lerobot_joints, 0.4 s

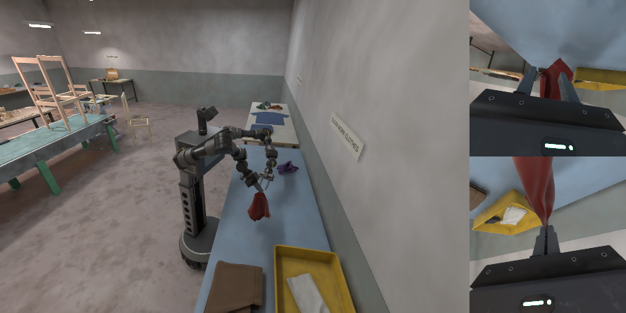R joints 125 4 -127 120 -61 -26 22, 575 -97 336, 71 -1 -71, 0 100 -1, 2. L joints 84 43 -105 102 -30 17 62, 517 117 191, 0 -75 -66, 100 0 0, 45. Torso joints 815. Base. Camera 890 -1068 1180, -41 76 -50, 88 48 2
{"right_j1.pos": 125.5, "right_j2.pos": 4.0, "right_j3.pos": -126.7, "right_j4.pos": 120.1, "right_j5.pos": -61.3, "right_j6.pos": -26.1, "right_j7.pos": 22.3, "right_grip.pos": 2, "left_j1.pos": 84.1, "left_j2.pos": 43.3, "left_j3.pos": -105.4, "left_j4.pos": 102.3, "left_j5.pos": -29.8, "left_j6.pos": 17.2, "left_j7.pos": 61.9, "left_grip.pos": 41, "t1.pos": 814.8, "forward.pos": 0.0, "left.pos": 0.0, "turn_left.pos": 0.0}

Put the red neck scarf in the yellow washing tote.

{"right_j1.pos": 125.5, "right_j2.pos": 4.0, "right_j3.pos": -126.8, "right_j4.pos": 120.2, "right_j5.pos": -61.2, "right_j6.pos": -26.2, "right_j7.pos": 22.2, "right_grip.pos": 0, "left_j1.pos": 74.1, "left_j2.pos": 40.5, "left_j3.pos": -101.3, "left_j4.pos": 97.1, "left_j5.pos": -18.6, "left_j6.pos": 21.1, "left_j7.pos": 59.0, "left_grip.pos": 41, "t1.pos": 814.6, "forward.pos": -0.2, "left.pos": 0.0, "turn_left.pos": 0.0}
